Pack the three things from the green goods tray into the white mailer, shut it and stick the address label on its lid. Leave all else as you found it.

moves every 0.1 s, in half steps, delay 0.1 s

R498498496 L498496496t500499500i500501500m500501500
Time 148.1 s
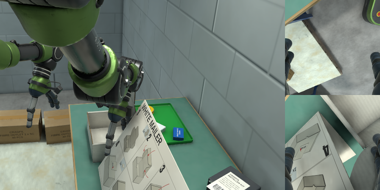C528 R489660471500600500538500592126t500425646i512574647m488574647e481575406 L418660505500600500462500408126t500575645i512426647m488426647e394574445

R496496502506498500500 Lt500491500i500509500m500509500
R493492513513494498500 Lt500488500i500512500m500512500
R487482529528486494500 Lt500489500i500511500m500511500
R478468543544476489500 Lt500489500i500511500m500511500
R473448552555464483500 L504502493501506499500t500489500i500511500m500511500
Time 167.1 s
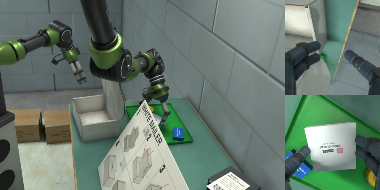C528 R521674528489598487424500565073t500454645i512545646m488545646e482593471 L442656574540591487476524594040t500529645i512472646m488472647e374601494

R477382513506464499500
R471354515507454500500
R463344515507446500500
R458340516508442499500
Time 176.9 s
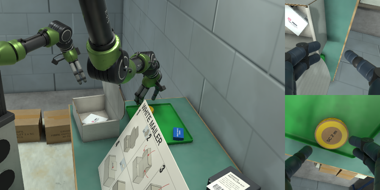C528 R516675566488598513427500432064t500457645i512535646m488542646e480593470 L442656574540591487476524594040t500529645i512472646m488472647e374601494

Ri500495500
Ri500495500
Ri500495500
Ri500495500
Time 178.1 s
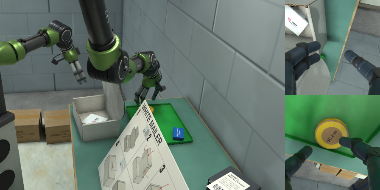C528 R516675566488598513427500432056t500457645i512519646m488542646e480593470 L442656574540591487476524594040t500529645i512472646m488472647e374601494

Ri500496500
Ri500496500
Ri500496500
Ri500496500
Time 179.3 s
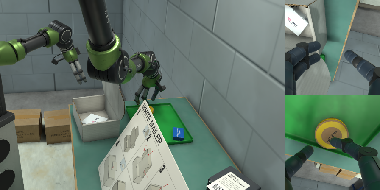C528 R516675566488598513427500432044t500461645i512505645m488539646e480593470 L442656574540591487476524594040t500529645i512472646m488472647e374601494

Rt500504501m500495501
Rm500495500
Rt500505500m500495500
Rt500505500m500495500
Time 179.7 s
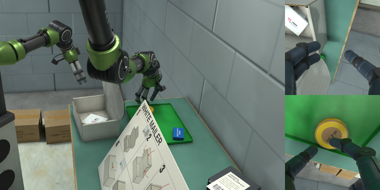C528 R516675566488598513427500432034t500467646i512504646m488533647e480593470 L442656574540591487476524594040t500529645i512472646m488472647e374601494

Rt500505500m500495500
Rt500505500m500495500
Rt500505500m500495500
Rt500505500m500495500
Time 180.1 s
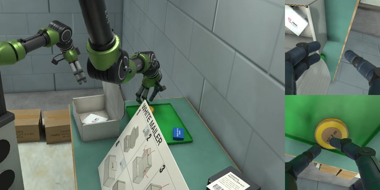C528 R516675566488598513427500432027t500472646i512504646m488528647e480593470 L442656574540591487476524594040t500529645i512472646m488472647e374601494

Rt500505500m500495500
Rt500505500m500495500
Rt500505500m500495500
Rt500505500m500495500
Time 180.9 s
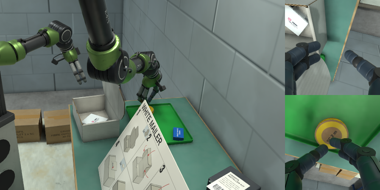C528 R516675566488598513427500432009t500484646i512504646m488517647e480593470 L442656574540591487476524594040t500529645i512472646m488472647e374601494

Rt500505500m500495500
Rt500492500i500516500m500506500
R498502499498498499500t500482500i500518500m500516500
R500508500495498496500t500477500i500523500m500521500
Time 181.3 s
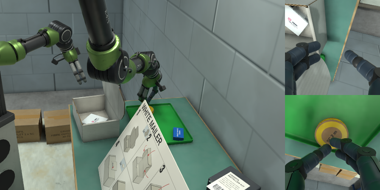C528 R516675566488598513427500432004t500488646i512506646m488512647e480593470 L442656574540591487476524594040t500529645i512472646m488472647e374601494

R497514500492496494500t500473500i500525501m500524500
R497518500492494491500t500475500i500530500m500526500
R496522499492494491500
R497524500492494491500
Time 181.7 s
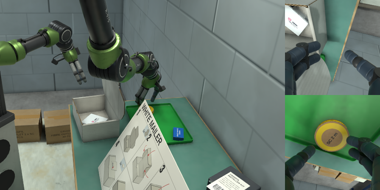C528 R516677567491599509428500430062t500458646i512536647m488539647e480592472 L442656574540591487476524594040t500529645i512472646m488472647e374601494

R497526500493496492500
R498530499
R500532497
R500528497
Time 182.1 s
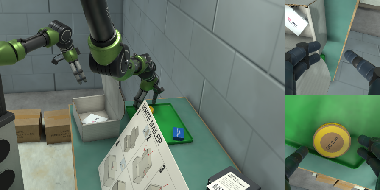C528 R516681567495600505430500429083t500449646i512549646m488550647e481591476 L442656574540591487476524594040t500529645i512472646m488472647e374601494

R500524497500498500500
R498514499
hold
hold
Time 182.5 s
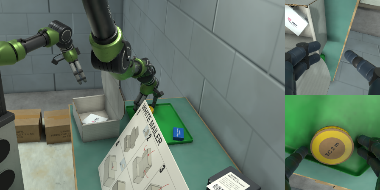C528 R516686567495600505431500428084t500449646i512550646m488550647e482589479 L442656574540591487476524594040t500529645i512472646m488472647e374601494

R498502496
hold
Ri500500501
Rt500503500i500495501m500497500
Rt500504500i500494501m500496500
Rm500496500
Rt500504500i500495500m500496500
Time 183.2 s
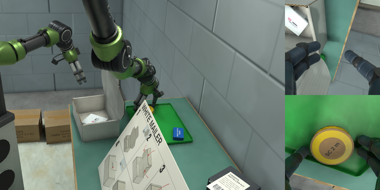C528 R516686567495600504431500428080t500451646i512550646m488548647e482589479 L442656574540591487476524594040t500529645i512472646m488472647e374601494

Rt500504500i500495500m500495500
Rt500504500i500495500
Rt500504500i500494501m500495500
Rt500504500m500495500
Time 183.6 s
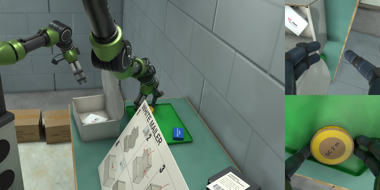C528 R516686567495600505431500428073t500455646i512548646m488543647e482589479 L442656574540591487476524594040t500529645i512472646m488472647e374601494

Rt500505500m500495500
Rt500499500i500495500m500500499
Rt500499500
Ri500495500
Ri500495500
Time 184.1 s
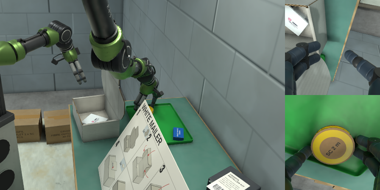C528 R516686567495600505431500428070t500457646i512546646m488542646e482589479 L442656574540591487476524594040t500529645i512472646m488472647e374601494

Rm500500501
Ri500495501
Ri500494501
hold
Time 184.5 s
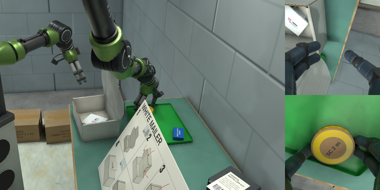C528 R516685567495600505431500428070t500456646i512545646m488542647e482589479 L442656574540591487476524594040t500529645i512472646m488472647e374601494

Ri500495500
hold
hold
Ri500495500
hold
hold
Ri500495501
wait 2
Rt500503499i500497500m500498499
Rt500510499i500492500m500493499
Rt500516498i500487499m500488499
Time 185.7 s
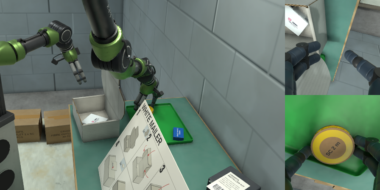C528 R516685567495600504431500428069t500456646i512543647m488542647e482589479 L442656574540591487476524594040t500529645i512472646m488472647e374601494

Rt500516498i500485499m500487499
Rt500516497i500483498m500484498
R500496497t500516497i500482498
R500486497
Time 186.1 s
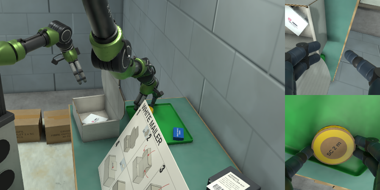C528 R516686567495600504431499428064t500460645i512542646m488541647e482589479 L442656574540591487476524594040t500529645i512472646m488472647e374601494

R501464498i500483498
R501444498
R500440497
R498448496
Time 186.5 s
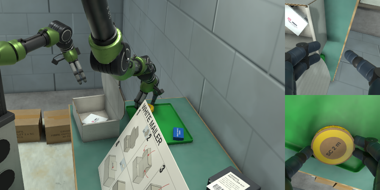C528 R516682567495600505431500428064t500460645i512541646m488540647e481591476 L442656574540591487476524594040t500529645i512472646m488472647e374601494

R497466498
hold
hold
hold
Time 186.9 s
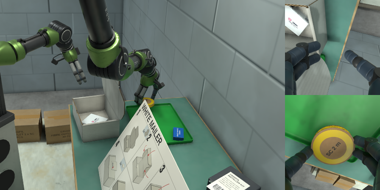C528 R516675567495600505431500428064t500460645i512541646m488540647e480592473 L442656574540591487476524594040t500529645i512472646m488472647e374601494

hold
R497476498
R492450497503500500500
R481410495505500496500
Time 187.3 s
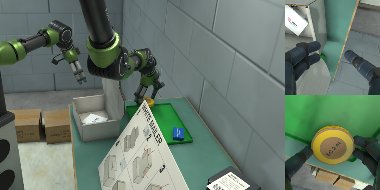C528 R516675567495600505431500428064t500460645i512541646m488540647e480592473 L442656574540591487476524594040t500529645i512472646m488472647e374601494

R469378491508498496500
R458352488510498497500
R453340486508496499500
R445338486510496500500
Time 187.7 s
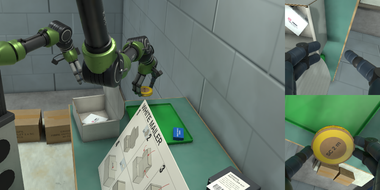C528 R512658566497600509431504428064t500460645i512541646m488540647e476596466 L442656574540591487476524594040t500529645i512472646m488472647e374601494

R439340484510494500500
R432344481510494500500
R423350476512492501500
R409360468512490501500
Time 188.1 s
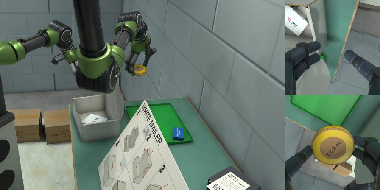C528 R503632564497599515433509426064t500460645i512541646m488540647e473597460 L442656574540591487476524594040t500529645i512472646m488472647e374601494

R393376459510488503500
R379404448509486504500
R368434439508484506500
R363478433502484507500
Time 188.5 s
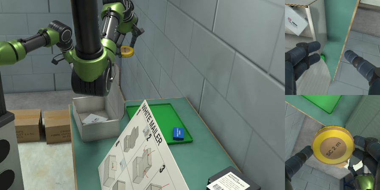C528 R487611558495598521437514423064t500460645i512541646m488540647e470599456 L442656574540591487476524594040t500529645i512472646m488472647e374601494

R367520431497486508500
R383568433491490506500
R406606438488496503500
R436634446486500499500
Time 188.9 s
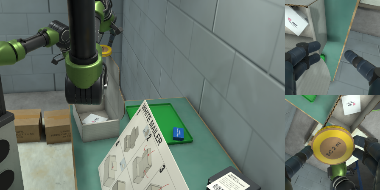C528 R466612547491597521443512419064t500460645i512541646m488540647e466600446 L442656574540591487476524594040t500529645i512472646m488472647e374601494

R461650455485506496500
R485660463484508495500
R503664470486510495500
R517664475486510495500
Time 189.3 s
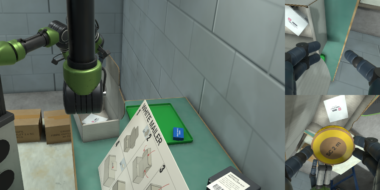C528 R458634540492599513442506419064t500460645i512541646m488540647e467601436 L442656574540591487476524594040t500529645i512472646m488472647e374601494

R520662480488510499500
R518652486491510498500
R513640490494506501500
R508618493497504500500
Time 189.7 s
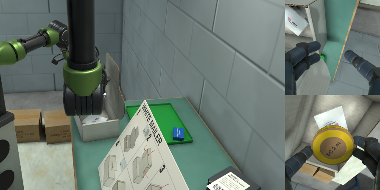C528 R461661537495600506437501422064t500460645i512541646m488540647e467601435 L442656574540591487476524594040t500529645i512472646m488472647e374601494

R504596495
R501566496
R500540497
R500520497
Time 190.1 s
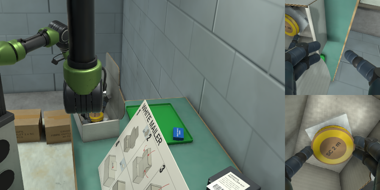C528 R462678536494600504436500423064t500460645i512541646m488540647e467601437 L442656574540591487476524594040t500529645i512472646m488472647e374601494

R500508497
hold
hold
hold
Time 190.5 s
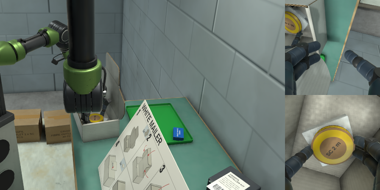C528 R462681536494600504436500423064t500460645i512541646m488540647e467601438 L442656574540591487476524594040t500529645i512472646m488472647e374601494

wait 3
R498500499
hold
hold
R500498497t500513499i500488499m500489499
R500496497t500504500i500496500m500496500
R500486497t500499500i500501500m500501500
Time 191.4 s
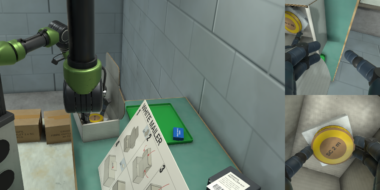C528 R462681536494600504436500423064t500459645i512541646m488540647e467601438 L442656574540591487476524594040t500529645i512472646m488472647e374601494

R498470499t500498500i500502500m500502500
R497438500t500497500i500503500m500503500
R495408504501498498500t500496500i500504500m500504500
R485380516506494499500t500492500i500507500m500508500
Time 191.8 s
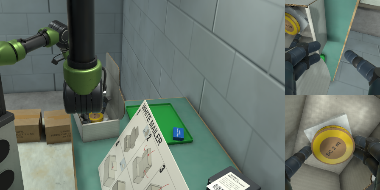C528 R462677536494600504436500423069t500457645i512543647m488542647e467601437 L442656574540591487476524594040t500529645i512472646m488472647e374601494

R475366529510490500500t500494500i500505500m500506500
R465358546514484501500
R462354559519480502500
R469352567520480503500
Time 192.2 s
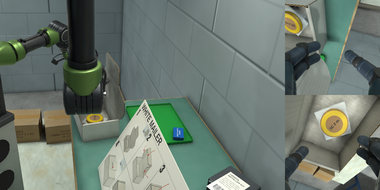C528 R459657540494599509439504421082t500450645i512549647m488549647e467601436 L442656574540591487476524594040t500529645i512472646m488472647e374601494

R481352571521482506500
R505354569518488509500
R529356565514496511500
R563366553510508513500
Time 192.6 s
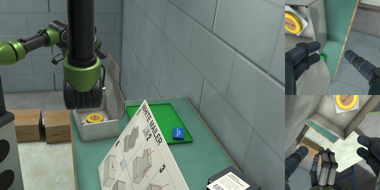C528 R455633552490598519448511416082t500450645i512549647m488549647e466601443 L442656574540591487476524594040t500529645i512472646m488472647e374601494

R591380539505520514500
R621408519497532513500
R640436501490542513500
R652474482483548509500
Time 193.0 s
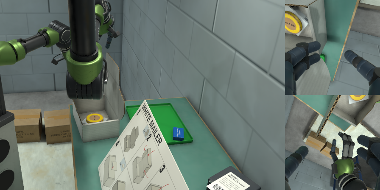C528 R467613560485596524440510420082t500450645i512549647m488549647e467599454 L442656574540591487476524594040t500529645i512472646m488472647e374601494

R654504466480552507500
R648536454476554502500
R640560445474554498500
R630580441472550494500
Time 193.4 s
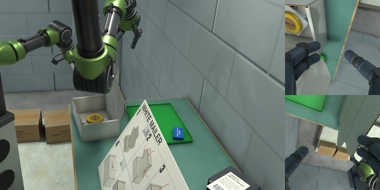C528 R488611557485597519423501436082t500450645i512549647m488549647e471598460 L442656574540591487476524594040t500529645i512472646m488472647e374601494

R620592438473546492500
R613604435474542491500
R605610434476540489500
R601616431476538489500
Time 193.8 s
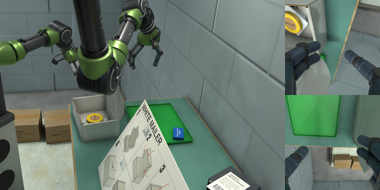C528 R510624548491599508408495460082t500450645i512549647m488549647e475598459 L442656574540591487476524594040t500529645i512472646m488472647e374601494

R598618431477538490500
R595618429479538491500
R593618428480538493500
R592616429480536493500
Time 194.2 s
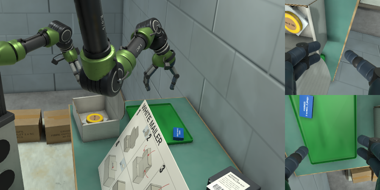C528 R528645536496600495401495484082t500450645i512549647m488549647e477598458 L442656574540591487476524594040t500529645i512472646m488472647e374601494

R588612431483534492500
R570594441485528493500
R554572453489520494500
R530542470
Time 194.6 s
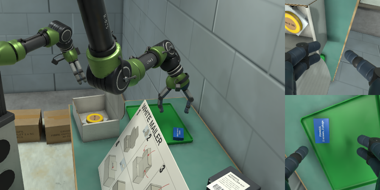C528 R543663526497599485400498504082t500450645i512549647m488549647e482596461 L442656574540591487476524594040t500529645i512472646m488472647e374601494

hold
R502504494500502497500
hold
hold
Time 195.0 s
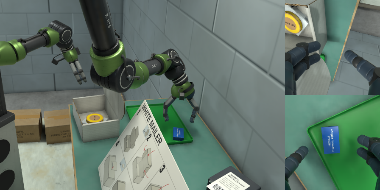C528 R547668522498598483400500509082t500450645i512549647m488549647e484596462 L442656574540591487476524594040t500529645i512472646m488472647e374601494

hold
R500510500503500500500t500509500i500492500m500492500
R502526501504500501500t500513500i500488500m500488500
R503546500507500500500i500488500m500488500
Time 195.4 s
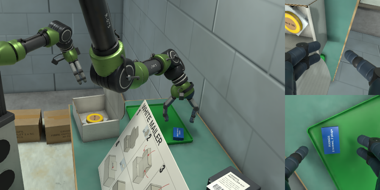C528 R547668522499598483400500509082t500450645i512549647m488549647e484596462 L442656574540591487476524594040t500529645i512472646m488472647e374601494

R501560498508500499500t500504500i500497500m500497500
R500564497t500502500i500498500m500498500
R498560499506500499500t500505500i500496500m500496500
R498548499t500511498i500491499m500491499
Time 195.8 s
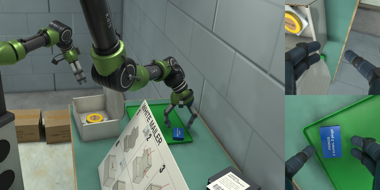C528 R547677522499599486400500509060t500461645i512538647m488538647e485595463 L442656574540591487476524594040t500529645i512472646m488472647e374601494

R498536499t500503500i500498500m500498500
R498524499t500497500i500501500m500501500
R498514499t500494501
hold
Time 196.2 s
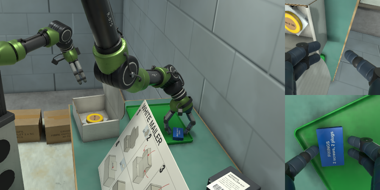C528 R547684522499599488400500509050t500467645i512534646m488534647e486594465 L442656574540591487476524594040t500529645i512472646m488472647e374601494

hold
hold
R498500499t500504500i500496500m500496500
R498502499t500505500i500495500m500495500
Rt500505500
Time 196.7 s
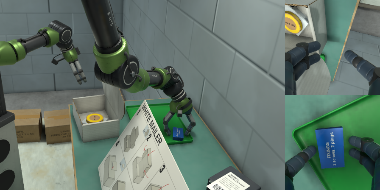C528 R547685522499599488400500509052t500465645i512534646m488534647e487594465 L442656574540591487476524594040t500529645i512472646m488472647e374601494

Rt500505500i500495500m500495500
Rt500505500i500495500m500495500
Rt500505500i500495500m500495500
Rt500505500i500495500m500495500
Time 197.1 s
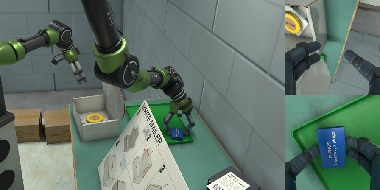C528 R547685523498599488400499509042t500471645i512528647m488531646e487594465 L442656574540591487476524594040t500529645i512472646m488472647e374601494

Rt500499500i500501500m500495500
Rt500499500m500495500
R500500497m500495500
R500490497
R500478497t500504499i500497500m500498500
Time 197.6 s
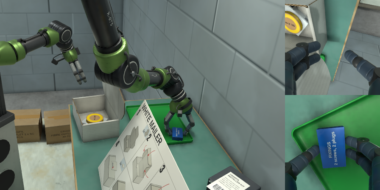C528 R547685523498599488400499509041t500470646i512529647m488528646e487594465 L442656574540591487476524594040t500529645i512472646m488472647e374601494

R500458497t500511497i500492498m500495498
R500444497t500517495i500488497m500490497
R497442498t500516495i500488497m500488497
R497452498i500487497m500487497
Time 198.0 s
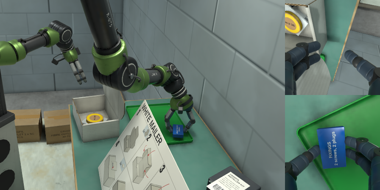C528 R547680522499599488400500509037t500473645i512527646m488527646e485595463 L442656574540591487476524594040t500529645i512472646m488472647e374601494

R497470498
hold
hold
hold
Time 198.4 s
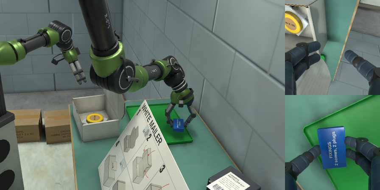C528 R547674522499599488400500509036t500474644i512527646m488527646e484596461 L442656574540591487476524594040t500529645i512472646m488472647e374601494

R492478501500496497500
R482454504500492497500
R458418508498486496500
R437388510498480496500
